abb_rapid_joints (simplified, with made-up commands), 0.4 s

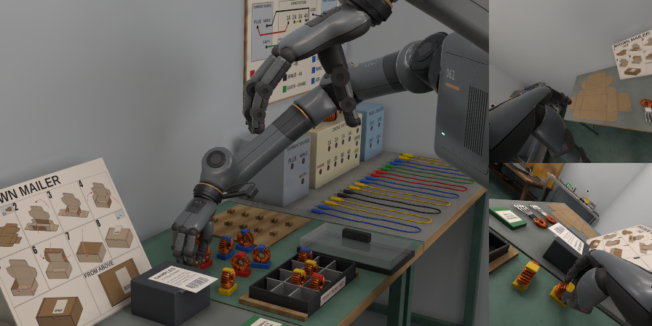R joints 37 69 -71 74 -39 29 98, 572 -293 51, 7 7 -100, 64 76 10, 15, tips 17 32 123, 25 64 124, 6 64 124, -13 40 64. L joints 19 90 17 123 87 -90 38, 493 352 503, 0 0 -100, -100 0 0, 96, tips 17 13 122, 29 -106 123, 6 -107 125, -18 -107 121. Torso joints 738. Base. Camera 690 1203 687, -14 -95 -27, -99 14 1
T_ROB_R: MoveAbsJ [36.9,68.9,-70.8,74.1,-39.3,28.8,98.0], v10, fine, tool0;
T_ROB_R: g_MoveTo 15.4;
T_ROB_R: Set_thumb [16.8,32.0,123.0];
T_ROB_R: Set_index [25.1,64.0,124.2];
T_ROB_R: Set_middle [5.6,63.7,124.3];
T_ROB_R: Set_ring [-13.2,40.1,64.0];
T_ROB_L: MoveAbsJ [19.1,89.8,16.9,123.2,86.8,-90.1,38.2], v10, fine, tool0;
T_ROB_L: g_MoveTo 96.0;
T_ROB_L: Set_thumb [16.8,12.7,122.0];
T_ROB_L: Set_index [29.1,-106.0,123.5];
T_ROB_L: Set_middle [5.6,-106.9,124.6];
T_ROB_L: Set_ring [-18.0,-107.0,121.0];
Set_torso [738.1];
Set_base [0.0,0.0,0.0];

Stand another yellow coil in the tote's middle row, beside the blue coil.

T_ROB_R: MoveAbsJ [38.6,71.9,-71.3,77.1,-40.0,29.6,100.4], v60, fine, tool0;
T_ROB_R: g_MoveTo 0.3;
T_ROB_R: Set_thumb [19.8,55.5,114.2];
T_ROB_R: Set_index [24.0,51.7,120.0];
T_ROB_R: Set_middle [5.6,52.0,119.4];
T_ROB_R: Set_ring [-13.2,40.4,59.2];
T_ROB_L: MoveAbsJ [18.9,89.7,17.2,123.3,86.7,-90.2,38.2], v10, fine, tool0;
Set_base [-0.1,-0.1,0.0];
